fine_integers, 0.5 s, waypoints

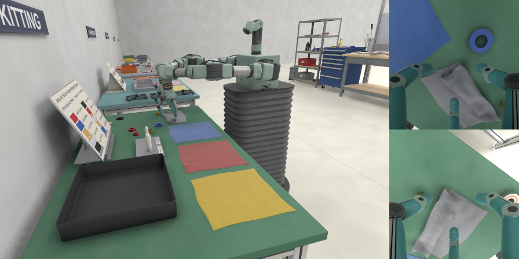R 630 -110 61, -1 0 -100, -100 -2 1, 81, tips 0 -49 147, 42 25 147, -42 24 147. L 632 107 62, -1 0 -100, 100 -4 -1, 81, tips 0 49 146, 42 -24 146, -42 -24 147. Base. Camera 799 1457 481, -21 -91 -37, -97 24 -5
63036,-10964,6116,22361,-21925,-92,8134,0,-4888,14672,4204,2456,14665,-4200,2415,14686,63187,10650,6181,-22596,-21684,83,8131,0,4901,14631,4214,-2428,14617,-4196,-2397,14658,0,0,0

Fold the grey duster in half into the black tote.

57296,-8956,9435,27909,-14467,52,8176,0,-4848,14687,4261,2524,14627,-4211,2485,14687,57543,9397,9308,-28045,-14192,-116,8170,0,4907,14619,4209,-2484,14603,-4234,-2407,14660,-7,-19,-1
